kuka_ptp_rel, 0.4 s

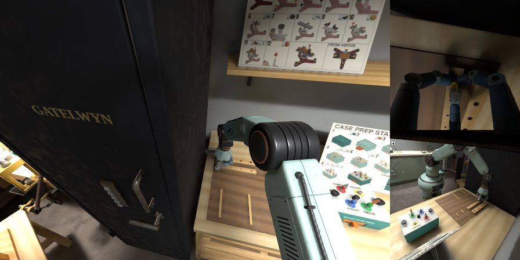R joints -18 49 78 -3 48 41, 564 182 884, 0 -1 -100, 93 -37 0, 11, tips 0 -13 132, 11 7 132, -12 7 132. Torso joints 305. Base. Camera 53 227 1567, 74 15 -65, 20 -98 0

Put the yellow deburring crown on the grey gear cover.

PTP_REL {A1 0.25, A2 -1.79, A3 0.47, A4 0.10, A5 1.30, A6 -0.36}
GRIP(0.0)
SET_thumb({thumb_x 0.0, thumb_y 1.6, thumb_z -0.8})
SET_index({index_x -2.2, index_y -0.9, index_z -2.3})
SET_middle({middle_x 2.9, middle_y -1.2, middle_z -2.3})
